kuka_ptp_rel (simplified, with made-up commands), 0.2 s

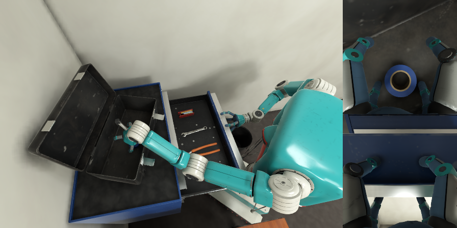R joints 19 45 -70 125 -61 -33 47, 356 -48 63, 71 71 -5, -48 52 71, 95, tips 0 -51 123, 51 0 123, 0 58 123, -57 0 123. L joints 67 22 22 63 6 -100 125, 684 396 241, 52 0 -86, 61 -70 37, 112, tips 0 63 123, 63 0 123, 0 -63 123, -63 0 123. Torso joints 384. Camera 285 553 997, 34 -43 -84, -82 -58 -4

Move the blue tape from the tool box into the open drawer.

R: GRIP(88.3)
R: SET_middle({middle_x 0.0, middle_y -4.5, middle_z -0.1})
R: SET_ring({ring_x 4.3, ring_y 0.0, ring_z -0.1})
L: GRIP(113.1)
